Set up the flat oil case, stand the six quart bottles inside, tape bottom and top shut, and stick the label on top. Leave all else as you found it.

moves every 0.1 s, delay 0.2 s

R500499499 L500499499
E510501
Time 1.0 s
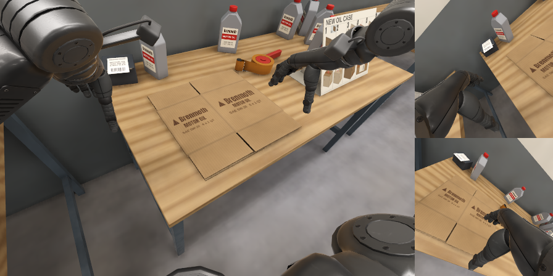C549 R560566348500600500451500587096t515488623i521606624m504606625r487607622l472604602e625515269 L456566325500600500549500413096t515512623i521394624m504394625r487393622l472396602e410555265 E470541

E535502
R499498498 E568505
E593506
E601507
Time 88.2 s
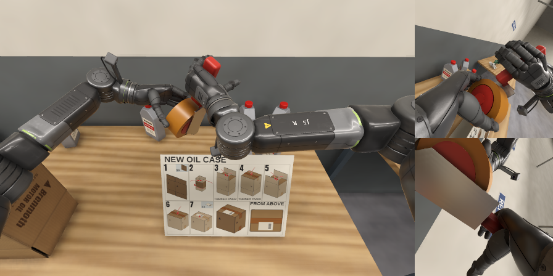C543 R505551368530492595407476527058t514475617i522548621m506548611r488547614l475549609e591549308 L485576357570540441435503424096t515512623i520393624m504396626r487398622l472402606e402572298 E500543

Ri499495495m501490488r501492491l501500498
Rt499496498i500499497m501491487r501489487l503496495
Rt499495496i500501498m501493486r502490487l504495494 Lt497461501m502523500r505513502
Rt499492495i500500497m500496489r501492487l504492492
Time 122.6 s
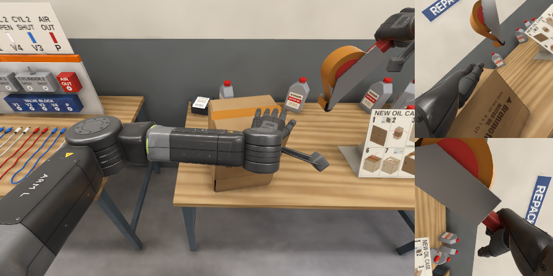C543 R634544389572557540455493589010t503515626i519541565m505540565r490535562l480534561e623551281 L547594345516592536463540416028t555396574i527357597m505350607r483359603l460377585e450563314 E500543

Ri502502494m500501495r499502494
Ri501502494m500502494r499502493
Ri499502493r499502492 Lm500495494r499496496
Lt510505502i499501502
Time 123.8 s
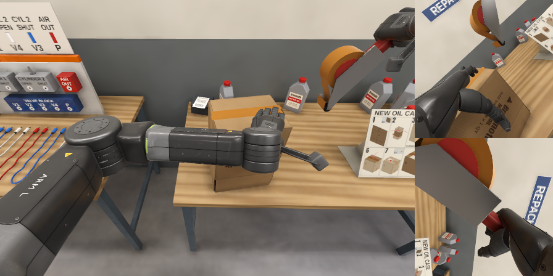C543 R633544389572557540455493589010t503515626i521541565m505540565r490535562l480534561e623551281 L547594345516592536463540416096t530524615i521370607m504368609r487369604l468377586e450563314 E500543

R497497498 Lt497500499i500501502m500503502r500502502l501502502
R491496497501499501500 L494498501499501499500t499493506i500507507m500508507r500508507l502507507
R482495496502498501500 L488496504497502497500t499488509i500511510m500513510r500512510l502509510
R467492495504496499500 L477492509493503494500i500508506m500506505r500506505l501503503
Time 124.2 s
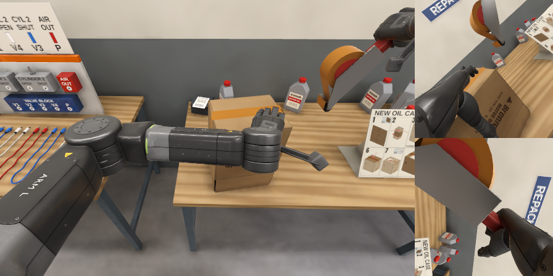C543 R633544389572557540455493589010t503515626i521541565m505540565r490535562l480534561e623551281 L547594346516592536463539416096t515534609i521371608m504371610r487370605l470378587e450563314 E500543

R453489495506494498500 L467488513489505491500t500491504i500505502m500503500r500505504l501502502e456498498
R443488494507492498500 L459485517487507489500t500504497i500504503m500503502r500503502l500502502e447496495
R440488493507491498500 L455485518486508487500t500504498r500504503
R440489492507491498500 L455485517486508487500t500503499i500502502
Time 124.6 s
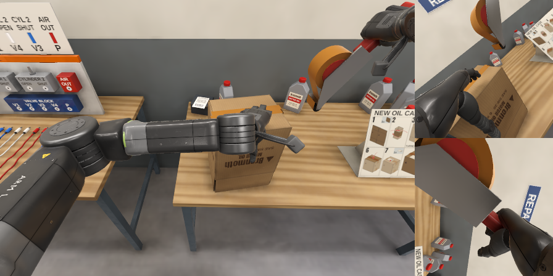C543 R620541389571551548449489586010t503515626i521541565m505540565r490535562l480534561e623553281 L538591349525593525462534414096t515522617i521382615m504380616r488380613l472384593e439564313 E500543

R441489492508491497500 L455485517485508487500t500498501
R440488492508491497500e492502510 L455485516485508487500t500496502i500501500
R440488492508491497500e490501512 L454486516485508487500t500486505i500508503m500505501
R438488492508490498500e487501515 L453486515485508487500t500499501i500499500m500500501
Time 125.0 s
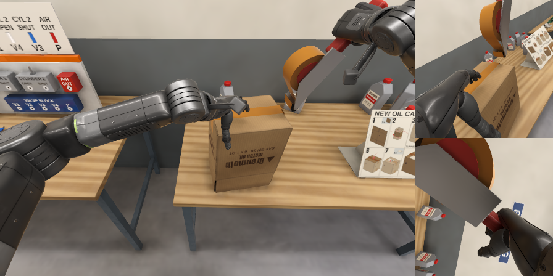C543 R598537387567542561439484578010t503515626i521541565m505540565r490535562l480534561e622555283 L523586356542591504457524413096t515524616i521384618m504383619r488383616l471386595e419563309 E500543

R439488491508490498500e484503517 L454485514485507487500m500499500
R439489490507490497500e484503517 L454486512485507487500i500496498
R440489490507491497500e481502519 L455486511486508488500
R441490489507491497500e480502519 L455487510486508488500
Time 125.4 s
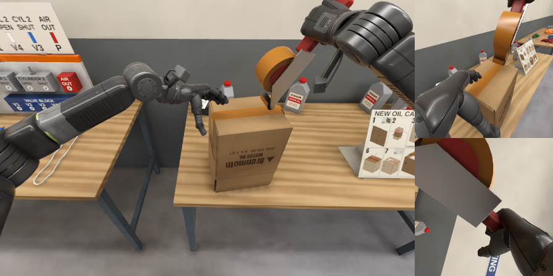C543 R575533385560531574429479567010t503515626i521541565m505540565r490535562l480534561e618556288 L506581361556581483452514413096t515521618i521384618m504384620r488383616l471386595e406564303 E500543

R441489489508491497500e477502520 L456486509486508487500
R442489488508491497500e477501519 L456487508486508487500
R442490487508491497500 L457487507486508488500
R442490485508491497500 L458487507486508488500
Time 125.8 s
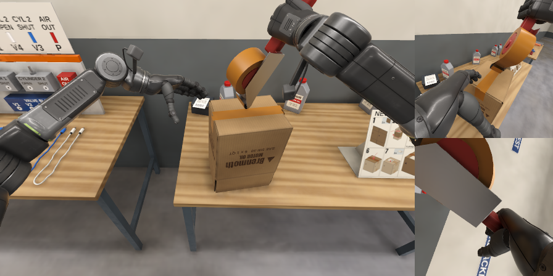C543 R552530382552519583420477556010t503515626i521541565m505540565r490535562l480534561e611556295 L490576365565566463445507417096t515523617i521384618m504383619r488383616l471386595e403567300 E500543

R442490484507491497500 L461487506487507489500
R442490483507491497500 L469490504490506491500
R443490483508490497500 L479493502493504494500
R445491482508490497500e472497514 L489496500496503497500
